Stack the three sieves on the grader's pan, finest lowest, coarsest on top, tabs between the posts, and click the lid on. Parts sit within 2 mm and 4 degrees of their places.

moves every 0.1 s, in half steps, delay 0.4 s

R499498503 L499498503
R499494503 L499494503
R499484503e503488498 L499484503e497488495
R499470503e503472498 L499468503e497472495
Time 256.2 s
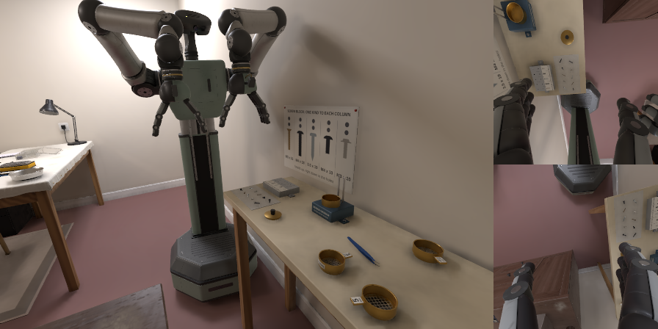C516 R444521431500600500596500528126t500425645i523574647m500574647r477574647e378428463 L495518441501600501404501472126t500576645i523426647m500426647r477426647e528429507

R499456503e504460500 L499456503e495460496
R498448504e505458502 L499448503e495458498
R499448503e505458502 L499448503e495458498
R499454503e504462500 L499454503e495462496
R498460501e505464497 L499460503e497464495
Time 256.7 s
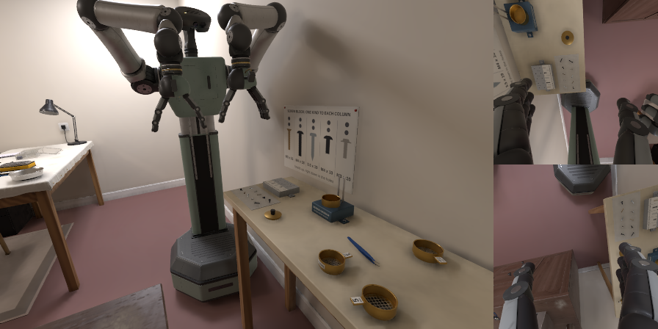C516 R444515431500600500596500528126t500425645i523574647m500574647r477574647e378423464 L495512441501600501404501472126t500576645i523426647m500426647r477426647e528423507

R498460501e505462497 L498460501e497462495
R499458503e505462497 L499458503e497460495
R499458503e505462497 L499458503e497462495
R499456503e506460499 L499456503e497460495
R499456503e506460499 L499456503e497460495
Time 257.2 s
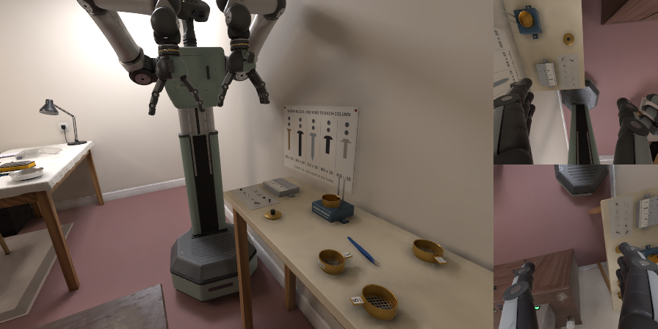C516 R444502431500600500596500528126t500425645i523574647m500574647r477574647e378411464 L495500441501600501404501472126t500576645i523426647m500426647r477426647e528411507

R499464503e505464497 L499464503e497464495
R499476503e504472495 L499476503e499472494
L499490503
hold
hold
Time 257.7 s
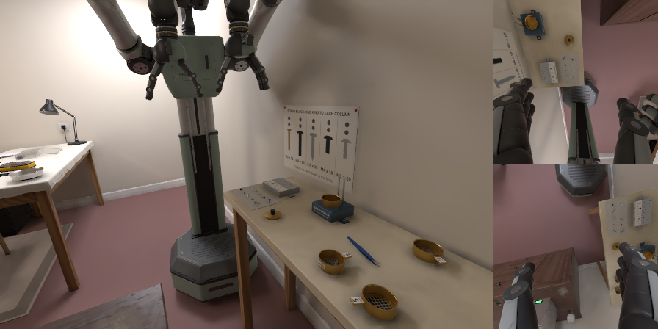C516 R444491431500600500596500528126t500425645i523574647m500574647r477574647e378400464 L495489441501600501404501472126t500576645i523426647m500426647r477426647e528400507

hold
hold
hold
R499496503 B500498503
B501494508
